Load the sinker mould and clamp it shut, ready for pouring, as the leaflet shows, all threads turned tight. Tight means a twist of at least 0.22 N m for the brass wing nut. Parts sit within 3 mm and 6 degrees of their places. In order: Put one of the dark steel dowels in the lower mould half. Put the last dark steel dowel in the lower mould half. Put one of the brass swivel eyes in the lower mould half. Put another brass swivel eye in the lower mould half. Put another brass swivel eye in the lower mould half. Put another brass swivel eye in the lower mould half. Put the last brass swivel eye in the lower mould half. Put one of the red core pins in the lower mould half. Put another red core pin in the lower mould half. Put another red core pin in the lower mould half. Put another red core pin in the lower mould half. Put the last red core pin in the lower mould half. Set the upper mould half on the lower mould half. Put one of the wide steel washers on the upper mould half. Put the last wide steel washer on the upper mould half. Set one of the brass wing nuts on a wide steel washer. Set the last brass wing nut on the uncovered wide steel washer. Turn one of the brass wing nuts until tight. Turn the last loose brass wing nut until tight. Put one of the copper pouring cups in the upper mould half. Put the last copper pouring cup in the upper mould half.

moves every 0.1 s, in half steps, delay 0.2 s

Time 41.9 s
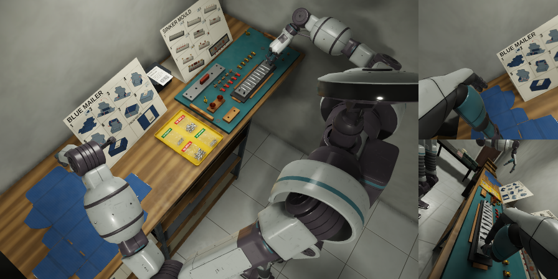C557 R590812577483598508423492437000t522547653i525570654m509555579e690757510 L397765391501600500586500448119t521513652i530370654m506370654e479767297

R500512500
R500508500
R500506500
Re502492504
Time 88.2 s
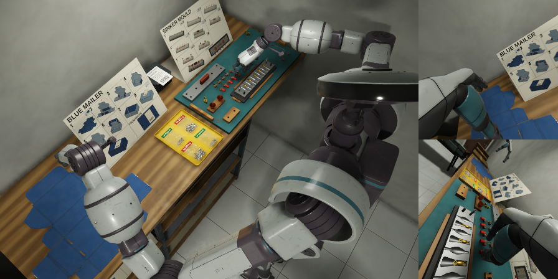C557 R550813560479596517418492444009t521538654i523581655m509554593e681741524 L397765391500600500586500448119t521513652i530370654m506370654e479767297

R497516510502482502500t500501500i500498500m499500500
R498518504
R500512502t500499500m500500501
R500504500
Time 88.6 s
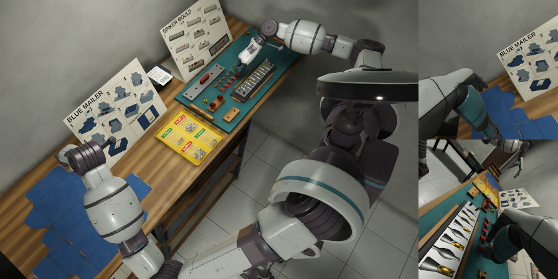C557 R549815563472595513432490427003t521541653i524575655m509554592e674750524 L397765391500600500586500448119t521513652i530370654m506370654e479767297

hold
hold
hold
hold
hold
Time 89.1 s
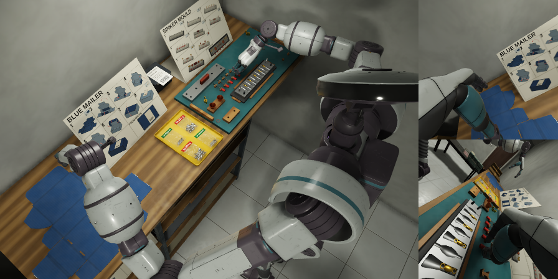C557 R549817563472595513432491427004t521541653i524576655m509554593e674751523 L397765391501600500586500448119t521513652i530370654m506370654e479767297

R500504500500498498500
R498510500
R498522500
R500530500
R500520500
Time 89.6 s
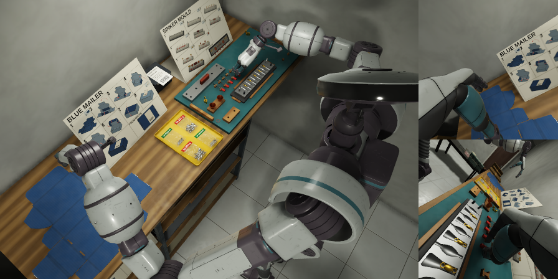C557 R548818563473595513433491426004t521541653i524576655m509554593e673752523 L397765391501600500586500448119t521513652i530370654m506370654e479767297

hold
hold
hold
Rt500502500i500498500
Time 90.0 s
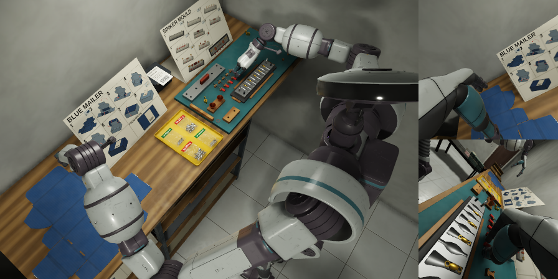C557 R548822563473595513433491427004t521541653i524576655m509554593e672754523 L397765391500600500586500448119t521513652i530370654m506370654e479767297

Rt500505500i501494500
hold
Rt500505500i501494500
Rt500503499i500496499m500500499
Rt501507498i501492497m500500497
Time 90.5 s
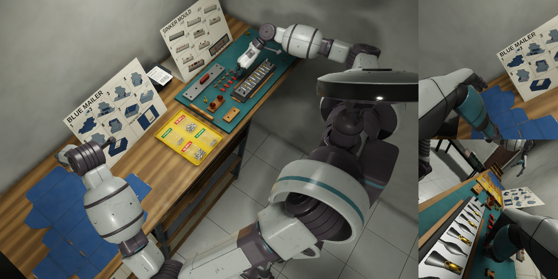C557 R548822563473595513433491426000t521543654i524572656m509554593e672754523 L397765391501600500586500448119t521513652i530370654m506370654e479767297

Rt501511496i502488495m500499496
Rm500500496
Rt501513496i502487496m500500496
Rm500500496
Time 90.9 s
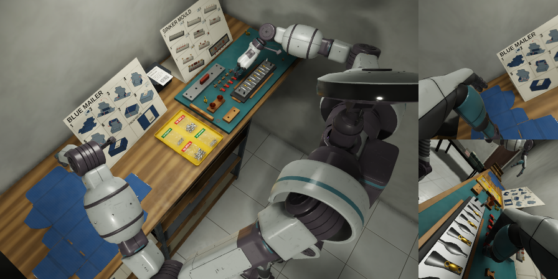C557 R548822563473595513433491426000t521544653i524571655m509554590e672754523 L397765391501600500586500448119t521513652i530370654m506370654e479767297

Rm500500496
hold
Rm500500496
hold
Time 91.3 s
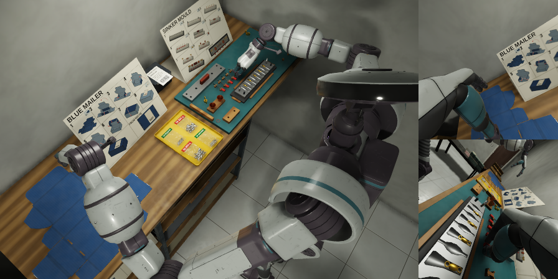C557 R548822563473595513433491427000t521545653i524571655m509554585e672754523 L397765391501600500586500448119t521513652i530370654m506370654e479767297

R502492500m500500496
R502480500
R508466500m500501498
R518462499
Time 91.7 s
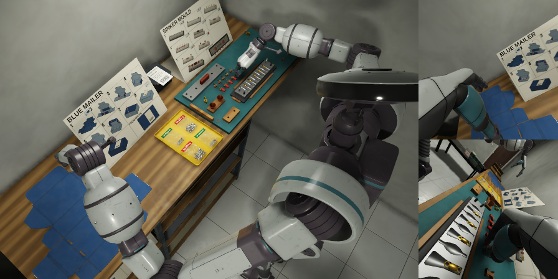C557 R548820563473595513433491427000t521545653i524571655m509554580e672754523 L397765391501600500586499448119t521513652i530370654m506370654e479767297

R542464500
R564472499500502500500e556420505
R568482500e556416503
R560490499e545462488
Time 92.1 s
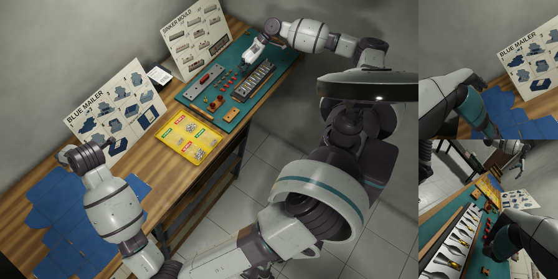C557 R555813563473595514433492427000t521545653i524571655m509555579e677747523 L397765391501600500586499448119t521513652i530370654m506370654e479767297

R556500499498502500500e542510472
R564496501e547548452
R582498500e551564439
R588498501500502500500e553544441
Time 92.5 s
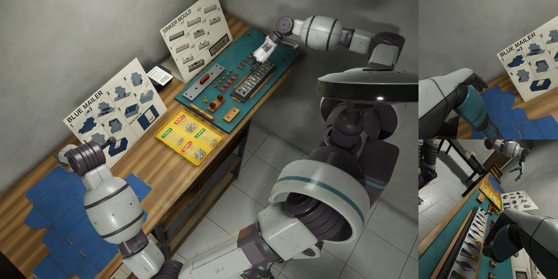C557 R568811563473595514431492428000t521545653i524571655m509555579e689737521 L397765391500600500586500448119t521513652i530370654m506370654e479767297

R582506500
R558514501
R530524502
R510522501
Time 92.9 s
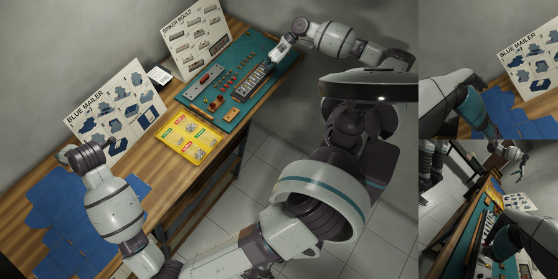C557 R586811563472595515431491428000t521545653i524571655m509555579e700747509 L398765391500600500586500448119t521513652i530370654m506370654e479767297

R502512500t502512497i502488496
R502504500
R502502500
hold
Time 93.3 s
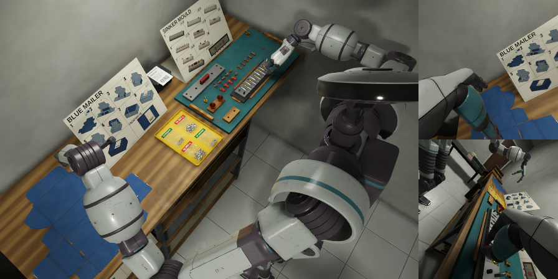C557 R588815563473595514431491428000t521544653i524571655m509555579e701749506 L397765392501600500586499448119t521513652i530370654m506370654e479767297

hold
hold
hold
hold
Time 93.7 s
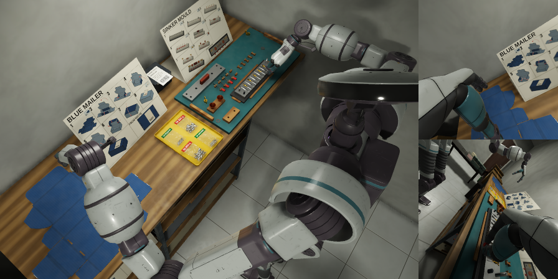C557 R588815563473595514431491428000t521545653i524571655m509555579e701749506 L397765391501600500586500448119t521513652i530370654m506370654e479767297

R498502500
R498504500498502500500
R498510500
R498514500500500500500
R500510500
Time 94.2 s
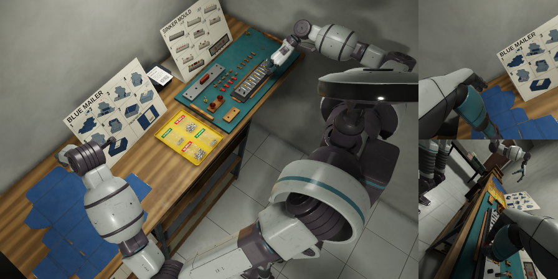C557 R588815563474595514430491429000t521545653i524571655m509555579e701749506 L397765391501600500586500448119t521513652i530370654m506370654e479767297

hold
hold
hold
Rt501506498i501494498
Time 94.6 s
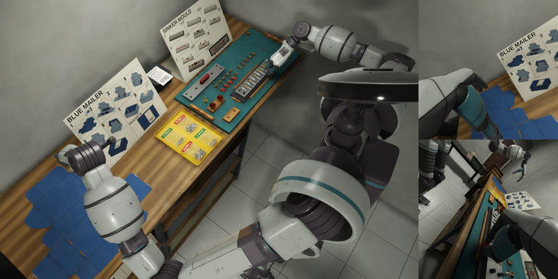C557 R588817563473595514430491429000t521545653i524571655m509555579e701750506 L397765391501600500586500448119t521513652i530370654m506370654e479767297

R500502500498500502500t500501500i500499500
Rt500499500i500501500
hold
Rt500499500i500501500
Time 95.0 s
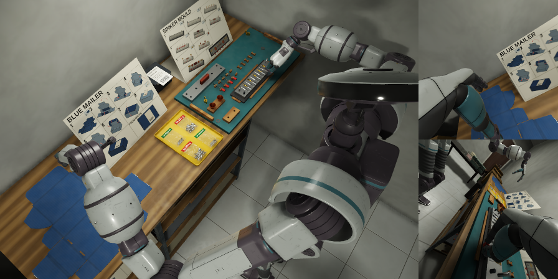C557 R588817563473595513430490429000t521544654i524571655m509555579e700751506 L397765391501600500586500448119t521513652i530370654m506370654e479767297

R500498502i500501500
R500488500t500496500i499504500
R496478500502500498500
R480476497t500498500m500500501e497480514
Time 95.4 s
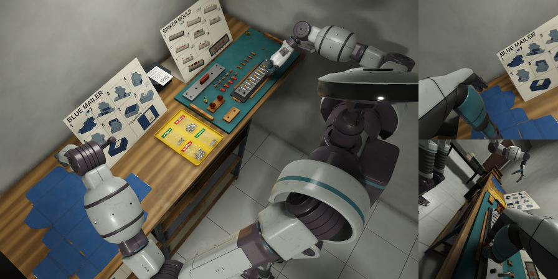C557 R588817563473595513430490429001t521542654i524573656m509555579e700751506 L397765391501600500586500448119t521513652i530370654m506370654e479767297

R460482494t500501500m500500502e485482523
R434490490i500500499m500499509e470482534
R416494490500498500500m500499506
R415498487i500499500m500497506
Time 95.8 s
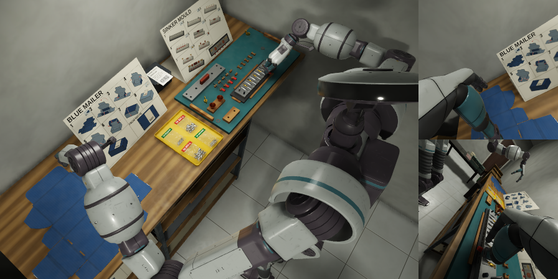C557 R584813562474595514430491429006t521539654i523576656m509555580e699748509 L398765391501600500586499448119t521513652i530370654m506370654e479768297

R421500488500498502500m500499505e452480541
R425500488500498502500m500499504e452488535
R424498490e449518523
R425504488500498502500m500501502e442568503
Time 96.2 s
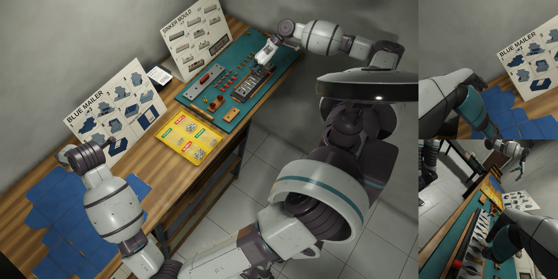C557 R566813560474596513431491428003t521540654i524576655m509552589e689743518 L397765392501600500586499448119t521513652i530370654m506370654e479767297

R425506488e438586493
R429508488e440566495
R452516491m500501501
R478518497
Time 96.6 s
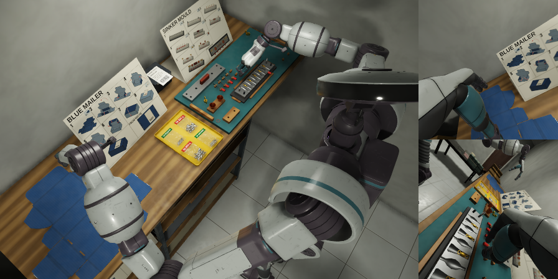C557 R550813557473596513432491427003t521540654i524575655m509553592e677754520 L397765392500600500586499448119t521513652i530370654m506370654e479768297

R496520498
R498508500
hold
hold
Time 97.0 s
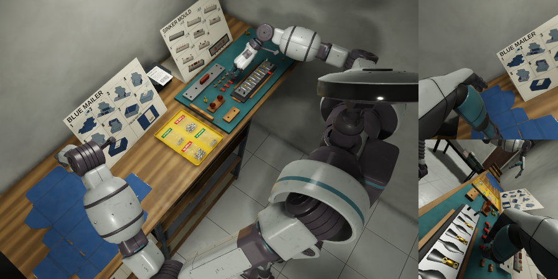C557 R544817556473596513432491427004t521540654i524575655m509554593e671760520 L397765391501600500586499448119t521513652i530370654m506370654e479767297

hold
hold
hold
R500504500500498500500
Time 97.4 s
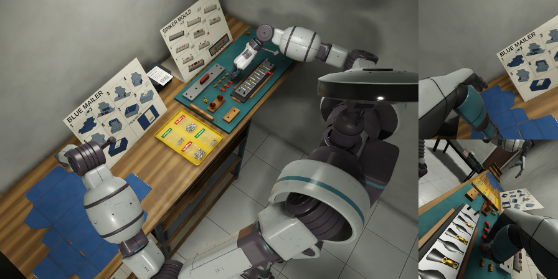C557 R543817556473595513432491427004t521540654i524575655m509554593e671760520 L397765391501600500586500448119t521513652i530370654m506370654e479767297

R500512500
R500524500
R500530500
R500520500
hold
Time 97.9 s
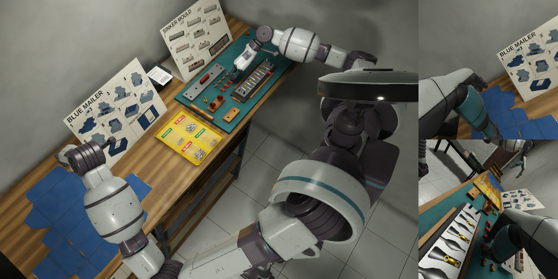C557 R543819556473595513433491427004t521540654i524575655m509554593e670761519 L397765391501600500586500448119t521513652i530370654m506370654e479767297

hold
hold
Rt500503500i500497500
Rt501507500i501494500
Ri501494500
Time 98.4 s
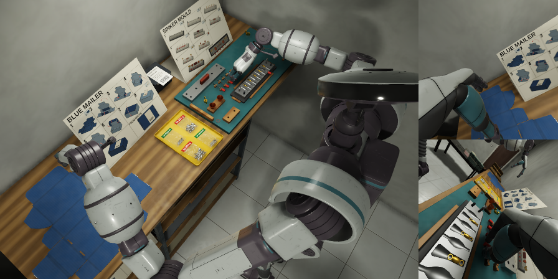C557 R543822556473595513433491427004t521541654i524575655m509554593e670762519 L397765391501600500586500448119t521513652i530370654m506370654e479767297

Rt500502499i500498499
Rt501506498i501494498m500500499
R500502500t501510496i501490496m500499496
Rt501513496i502487496
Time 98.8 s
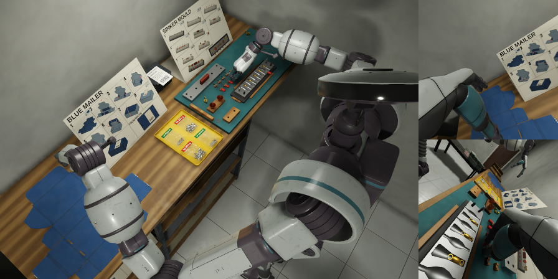C557 R543822556473595513433491427000t521544654i524572656m509554593e670762519 L397765391501600500586500448119t521513652i530370654m506370654e479767297

Rm500500496
Rm500500496
Rt502512496m500500496
Rm500500496
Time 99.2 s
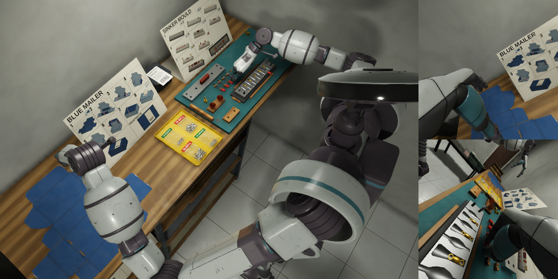C557 R543822556473595513433491427000t521545653i524571655m509554589e670762519 L397765391501600500586500448119t521513652i530370654m506370654e479767297

R500498500
R500490500m500500496
R502480500
R506468500
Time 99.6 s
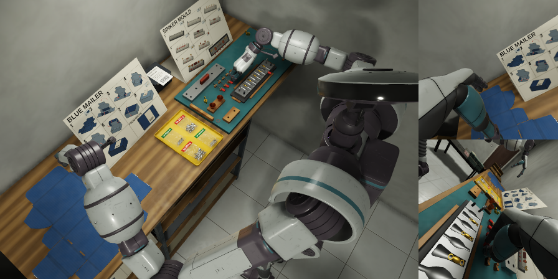C557 R543822556473595513433491427000t521545653i524571655m509554584e670762519 L397765391501600500586500448119t521513652i530370654m506370654e479767297

R516462499m500501498
R540462498
R564470497
R580480494500502500500e566492469
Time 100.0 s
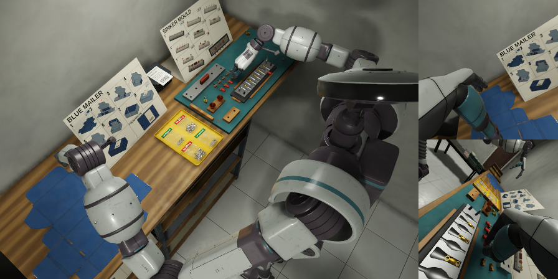C557 R545816556473595513433491427000t521545653i524571655m509554580e672759520 L397765391501600500586500448119t521513652i530370654m506370654e479767297

R586490495e559538443
R592498495498502500500e559538439
R592496497e561516447
R582504496500502498500e555506455
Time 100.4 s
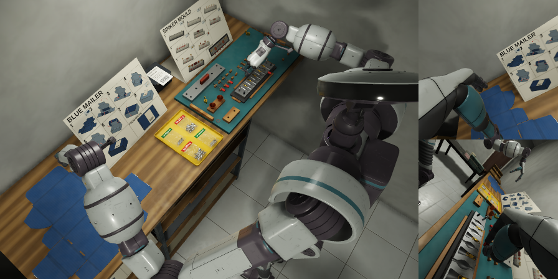C557 R561811555473595514432491427000t521545653i524571655m509555579e685757513 L397765391501600500586499448119t521513652i530370654m506370654e479768297

R568510498500502498500e542504462
R544516498
R520522501
R506522500
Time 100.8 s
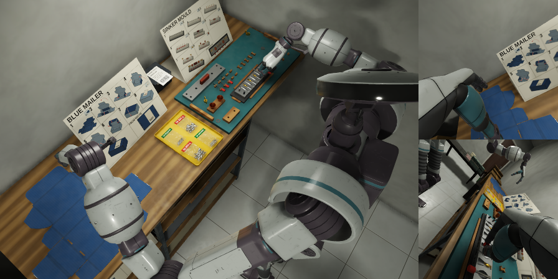C557 R579811555473595514431491428000t521545653i524571655m509555579e697760503 L397765391501600500586500448119t521513652i530370654m506370654e479768297

R500510500
R500504500
hold
hold
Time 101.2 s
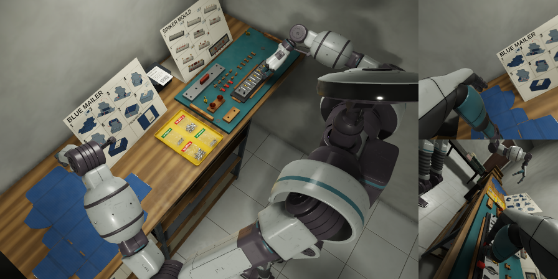C557 R581815555473595514431491428000t521545653i524571655m509555579e698761501 L397765392501600500586500448119t521513652i530370654m506370654e479767297

hold
R500500500
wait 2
R500502500
R500504500500502500500
R500510500
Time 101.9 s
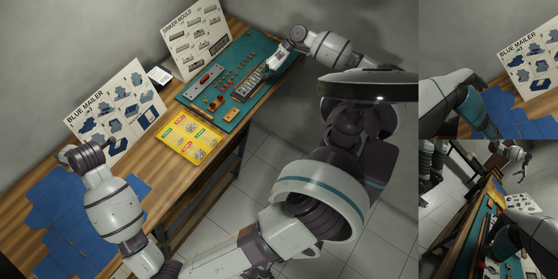C557 R581815555473595514431491428000t521545653i524571655m509555579e698761501 L397765391501600500586500448119t521513652i530370654m506370654e479767297

R500514500
hold
hold
R502500500
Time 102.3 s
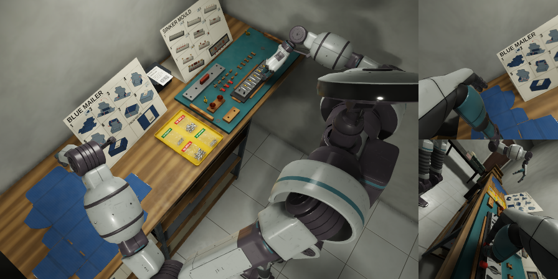C557 R581817555473595514430491429000t521545653i524571655m509555579e698762500 L397765391501600500586500448119t521513652i530370654m506370654e479767297

hold
hold
hold
R500500500498500502500t501506498i501494498
